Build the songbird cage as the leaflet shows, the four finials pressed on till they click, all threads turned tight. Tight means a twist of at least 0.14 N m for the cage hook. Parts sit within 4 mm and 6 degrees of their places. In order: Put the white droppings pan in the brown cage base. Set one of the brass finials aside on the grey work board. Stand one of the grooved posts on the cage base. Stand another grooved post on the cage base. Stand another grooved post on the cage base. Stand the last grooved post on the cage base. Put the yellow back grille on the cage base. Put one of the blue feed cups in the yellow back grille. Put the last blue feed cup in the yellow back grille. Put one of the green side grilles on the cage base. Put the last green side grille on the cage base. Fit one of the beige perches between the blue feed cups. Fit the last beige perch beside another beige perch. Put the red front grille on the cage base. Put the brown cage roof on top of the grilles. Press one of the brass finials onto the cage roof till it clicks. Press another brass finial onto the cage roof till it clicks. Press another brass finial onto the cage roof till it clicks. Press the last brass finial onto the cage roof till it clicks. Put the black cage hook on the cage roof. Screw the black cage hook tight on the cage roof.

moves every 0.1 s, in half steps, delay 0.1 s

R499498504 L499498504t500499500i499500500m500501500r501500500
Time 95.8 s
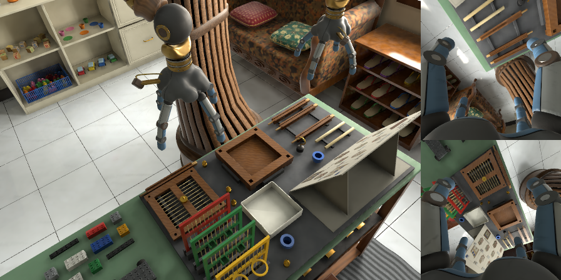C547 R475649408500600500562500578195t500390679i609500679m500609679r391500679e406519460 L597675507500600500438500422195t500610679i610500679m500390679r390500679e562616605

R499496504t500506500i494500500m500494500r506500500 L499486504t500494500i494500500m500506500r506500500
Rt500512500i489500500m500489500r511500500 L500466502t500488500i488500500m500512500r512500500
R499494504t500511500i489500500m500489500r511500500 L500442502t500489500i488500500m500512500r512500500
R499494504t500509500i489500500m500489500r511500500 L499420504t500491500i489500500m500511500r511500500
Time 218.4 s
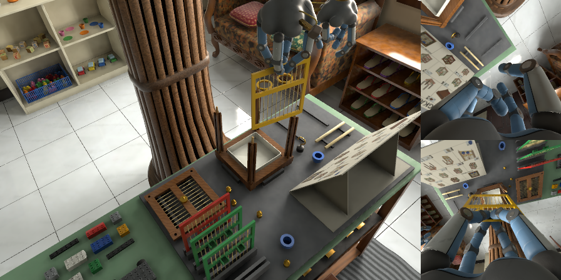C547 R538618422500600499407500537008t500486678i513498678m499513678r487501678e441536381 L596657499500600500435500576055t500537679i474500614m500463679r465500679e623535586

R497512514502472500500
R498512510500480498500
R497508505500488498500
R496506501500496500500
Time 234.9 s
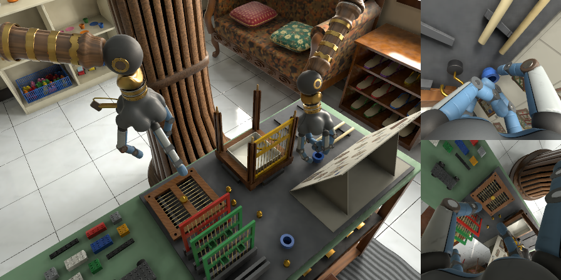C547 R449657394501600500576500565053t500460678i645500658m500533678r355500658e348560401 L585731438517591463590500543049t500532674i474500612m500463679r516500645e617601533

Rt500501500m500502500r495500496 Lt500498502m500502500
Rt500502500m500501500r495500496 Lt500498502m500502500
Rr497500498 Lt500498502m500502500
Lt500498501m500502500
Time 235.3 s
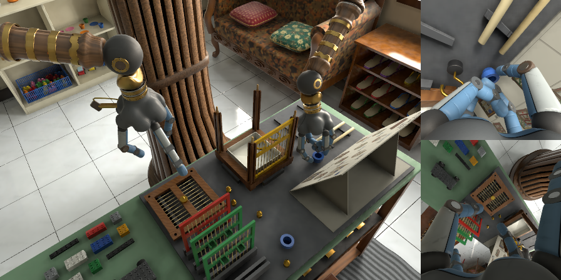C547 R449657394501600500576500565053t500464679i645500658m500536679r354500658e348560401 L585731438517591463590500543043t500529677i474500612m500466679r516500645e617601533

Lt500498501m500502500
Lt500498501m500502500
Lt500498501m500502500
Lt500498501m500502500
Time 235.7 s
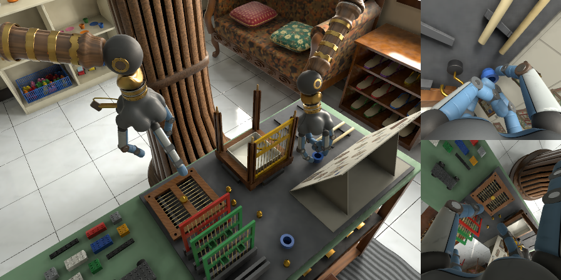C547 R449657394501600500576500565052t500464679i645500658m500536679r354500658e348560401 L585731438517591463590500543039t500527679i474500612m500468679r516500645e617601533

Lt500498501m500502500
Lt500498501
Lt500498501
L500498502t500496500
L500494502
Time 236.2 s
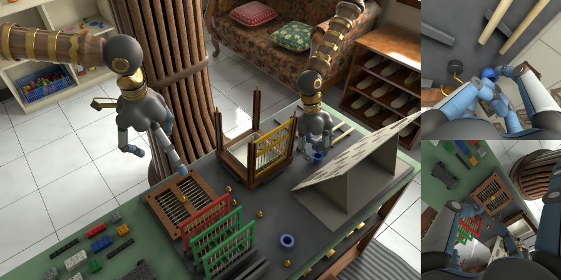C547 R449657394501600500576500565052t500464679i645500658m500536679r354500657e348560401 L585731438517591463590500543037t500526681i474500612m500469680r516500645e617601533

L500482502m499503500
L502466502
L502446502
L499428504
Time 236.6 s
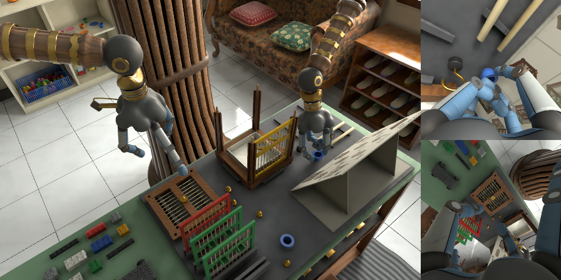C547 R449657394500600500576499565052t500464679i645500658m500536679r354500657e348560401 L585727438518591463590500543037t500524681i474500612m499468681r516500645e618599533

L499412504
L499400504e522424501
L501394506e521414498
L501394504
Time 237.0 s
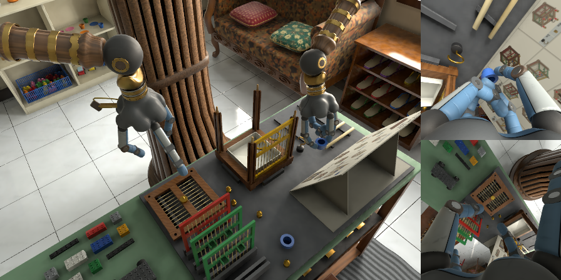C547 R449657394500600500576499565052t500464679i645500658m500536679r354500657e348560401 L585709439518591463590500543036t500524681i474500612m499468681r516500645e623585535

L501394504
L499392504
L499394504e506414501
Re503502496 L497398505e504414503
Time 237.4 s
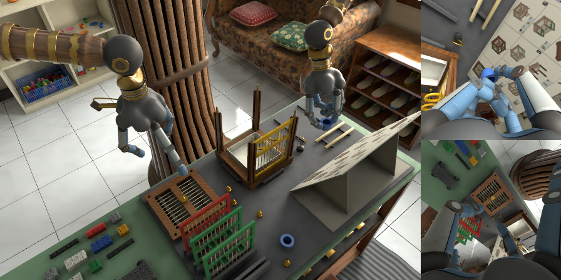C547 R449657394500600500576499565052t500464679i645500658m500536679r354500657e348560401 L585685440518591463590500543036t500524681i474500612m499468681r516500645e626567537

L486414509e500432502
L473436513
L454466517
L434494523
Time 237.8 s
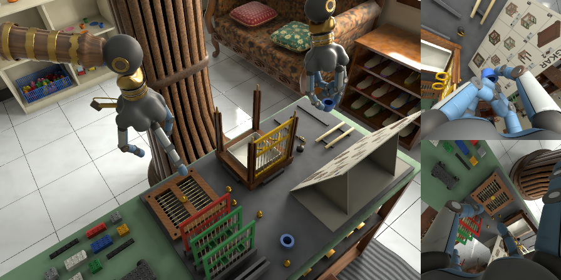C547 R449657394500600500576500565052t500464679i645500658m500536679r354500657e348560401 L582666441518591463590500543036t500524681i474500612m499468681r516500645e627552539

L419514528
L410528530e489554453
L406536528e485562444
L410538522e480570441
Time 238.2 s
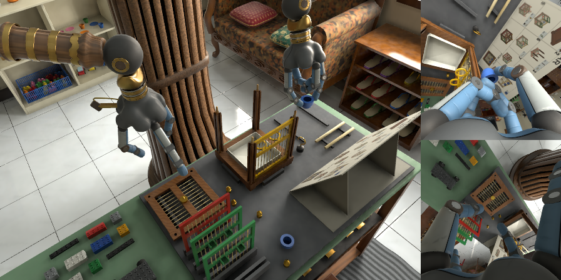C547 R449657394500600500576500565052t500464679i645500658m500536679r354500657e348560401 L565668447517591463590500543036t500524681i474500612m499468681r516500645e625559532

L417538505e477564436
L430538485
L446538466
L460538455
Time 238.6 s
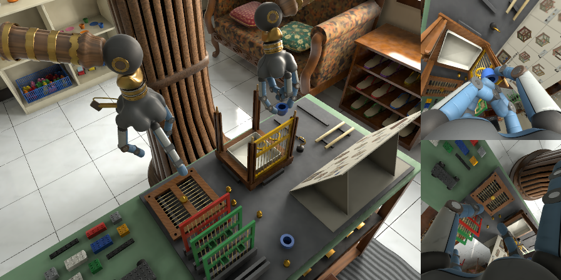C547 R449657394500600500576500565052t500464679i645500658m500536679r354500657e348560401 L546677447518591463590500543036t500524681i474500612m499468681r516500645e620574518

L475532454
L485526464
L492518480
L499510496
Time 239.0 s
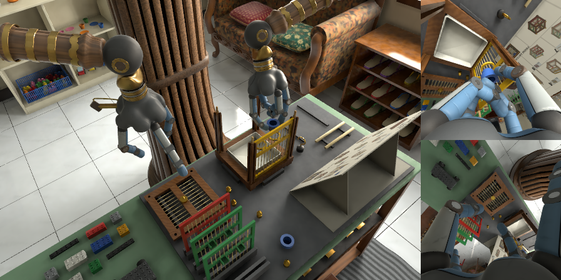C547 R449657394500600500576499565052t500464679i645500658m500536679r354500657e348560401 L540685437518591463590500543036t500524681i474500612m499468681r516500645e613582508

L500504502
hold
hold
L504500501
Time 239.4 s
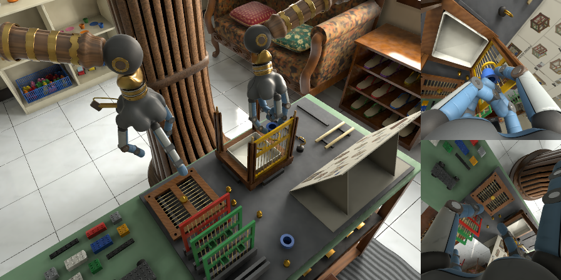C547 R449657394500600500576500565052t500464679i645500658m500536679r354500657e348560401 L539686436518591463590500543036t500524681i474500612m499468681r516500645e613584507

L506502499
L508504500502500502500
L510506500
L508510500
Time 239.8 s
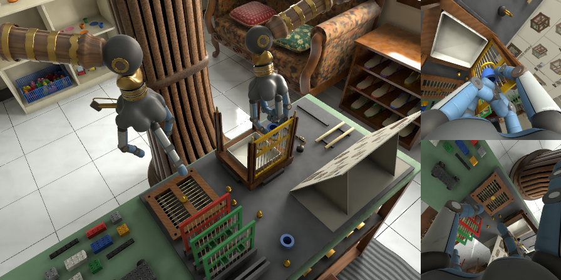C547 R449657394501600500576499565052t500464679i645500658m500536679r354500657e348560401 L540687436517592464590500543036t500524681i474500612m499468681r516500645e613583508

L504516501e498504498
L502518502e496508497
L500516502e498510500
L499512504e500506500
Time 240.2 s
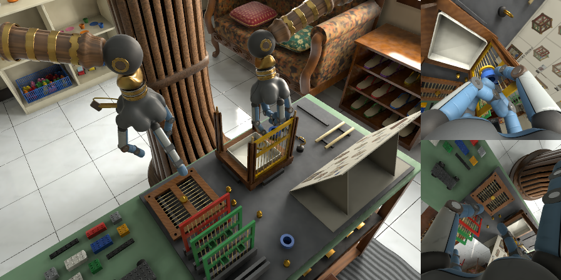C547 R449657394501600500576499565052t500464679i645500658m500536679r354500657e348560401 L542691435517592464590501543036t500524681i474500612m499468681r516500645e613585508

L501506504
hold
hold
Lt500503500m500497500
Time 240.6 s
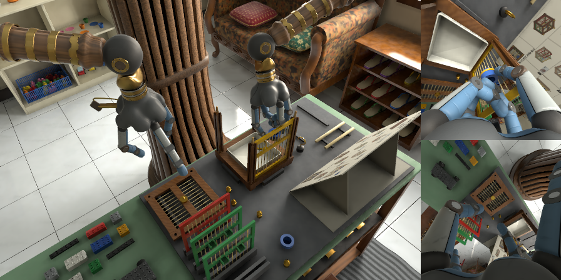C547 R449657394501600500576499565052t500464679i645500658m500536679r354500657e348560401 L542692435517592464590501543036t500524681i474500612m499468681r516500645e613586508

Lt500504501
Lt500504501m501498500
Lt500504501m501498500
Lt500504501m501498500
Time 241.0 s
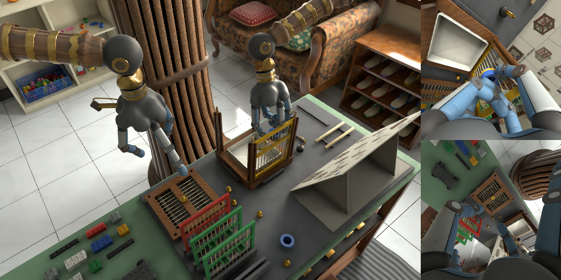C547 R449657394501600500576499565052t500464679i645500658m500536679r354500657e348560401 L542692435517592464590501543043t500528682i474500612m499466681r516500645e613586508

Lt500504501m500498500
Lt500504500m500498499
Lt500504500m500498499
Lt500504500m500498499
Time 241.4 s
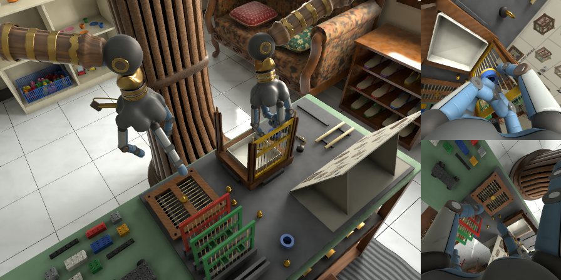C547 R449657394501600500576499565052t500464679i645500658m500536679r354500657e348560401 L542692435517592464590501543050t500533683i474500612m500464681r516500645e613586508

Lt500504500
Lt500504500m500499499
Lt500504500m500500499
Lt500504497r507500492
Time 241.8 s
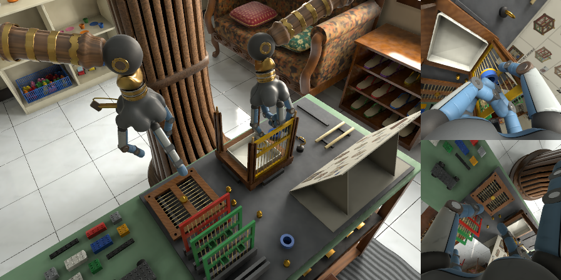C547 R449657394501600500576499565052t500464679i645500658m500536679r354500657e348560401 L542692435517592464590501543056t500538683i474500612m500462680r516500645e613586508

R508500502500502500500 L499496504
R519502498 L499492506t500499497
R539508492498504500500 L502484511t500495496r506500493
R556512487496506499500 L504474519502500502500
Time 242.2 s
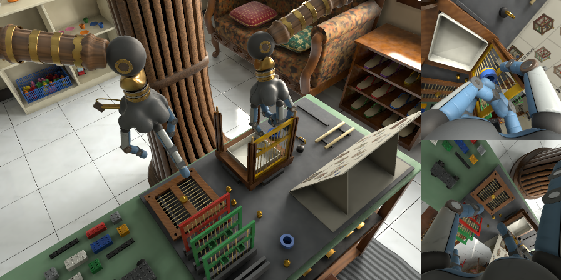C547 R452658393501600500577499564052t500464679i645500658m500536679r354500657e350561400 L541691436517592464590501543058t500540679i474500612m500462679r516500645e613585508

R574516481496506499500 L514462531504500503500
R589518476496508499500 L526454542504498503500
R597520475496510499500e594528452 L540448555507498504500
R597520473495510497500e596526459 L552446566509498504500t500501501
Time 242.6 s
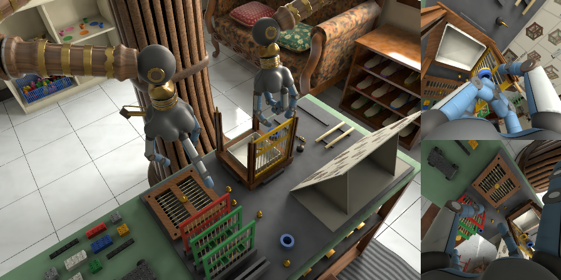C547 R469662388501600498580500559052t500464679i645500658m500536679r354500657e365567391 L545683443515593466590501544054t500536676i474500612m500462679r516500645e617579514

R597520473495510497500e593528466 L559448571511498506500e537422577
R597518473493512496500e594530471 L564452575511498506500t500501500e533416589
R596518471493514496500e593528476 L568454575511498506500
R594522469493516494500e592530482 L568460575513498507500
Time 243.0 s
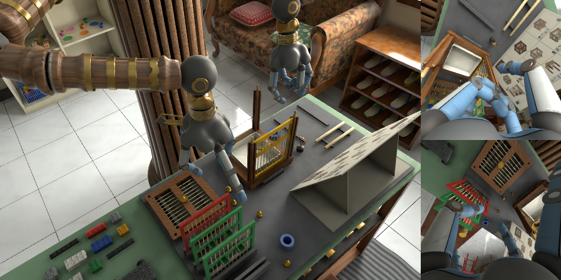C547 R491667381502600495585501552052t500464679i645500658m500536679r354500657e385572383 L559672459512596474589501545055t500537677i474500612m500462679r516500645e625563531

R590528468493514494500e588530488 L568464575515496507500
R586536469493512494500e585534493 L570468576515496507500
R580546468495510495500e582538499 L572470576515498507500
R574556468496506497500e583542503 L572472578515498507500
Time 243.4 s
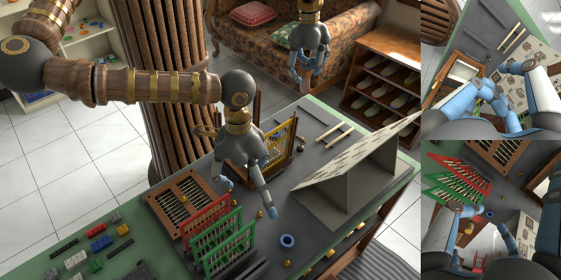C547 R514676372503600491591501542052t500464679i645500658m500536679r354500657e409581380 L576663478506599485588501547055t500537677i474500612m500462679r516500645e627540558

R570564468496504497500e582542507 L570474576515496507500
R570568468495504497500e581544513 L567476571515496507500e485466581
R568568467495504497500e582544517 L557482561513496505500e490500576
R568568469496504497500e583542521 L545488550511498504500e492500549
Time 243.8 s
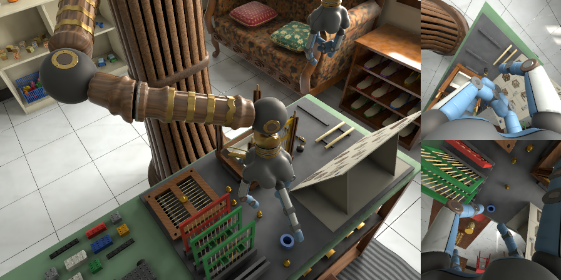C547 R528690366503599489592501539052t500464679i645500658m500536679r354500657e423588381 L590659492502600494587501550055t500537677i474500612m500462679r516500645e624530573

R566568469496504497500e585540526 L530492533507498504500
R562564468497504495500e582540529 L517494518506498501500
R553554472497504495500e574534530 L507496508
R539544478
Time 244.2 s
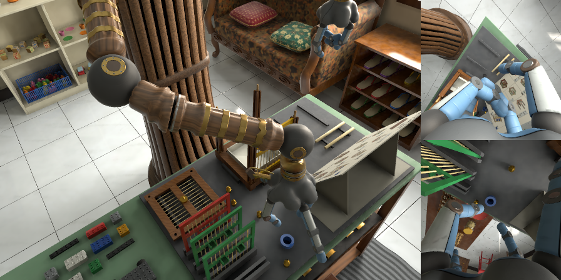C547 R543704359504599489593500536052t500464679i645500658m500536679r354500657e442596386 L596657498500600499586501551055t500537677i474500612m500462679r516500645e622529582

R526528485496502497500
R514514491
hold
R498500500 L496498501
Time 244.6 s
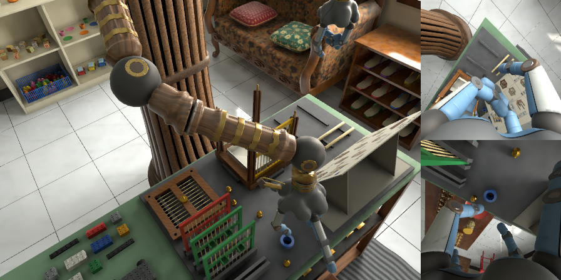C547 R549710356505599488594500535052t500464679i645500658m500536679r354500657e451600391 L596657498500600500586500551055t500537677i474500612m500462679r516500645e622529582

hold
hold
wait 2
R496498499 L496498501
R494496499 L494498499
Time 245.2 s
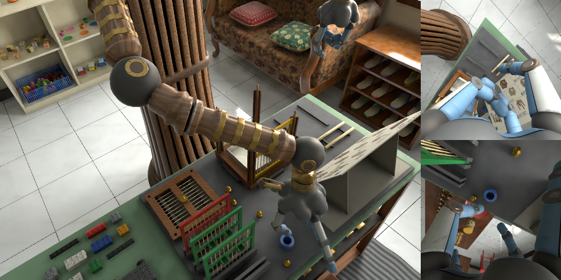C547 R549710356505599487594500535052t500464679i645500658m500536679r354500657e451601391 L596657498500600500586500551055t500537677i474500612m500462679r516500645e622529582

hold
hold
hold
Lt500494502i544500562m500505500r456500534
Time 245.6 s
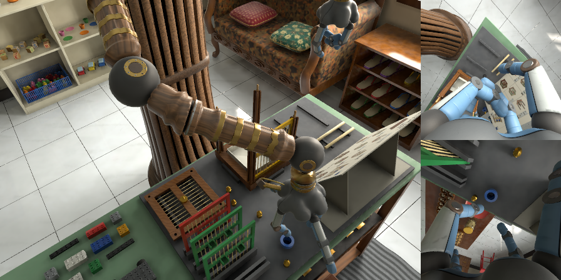C547 R548710356505599487594500535052t500464679i645500658m500536679r354500657e451601391 L596657498500600500586500551055t500537677i474500612m500462679r516500645e622529581

Li554500567
Lt500493502m500506500
Lm500506500
Lt500497500m500505500
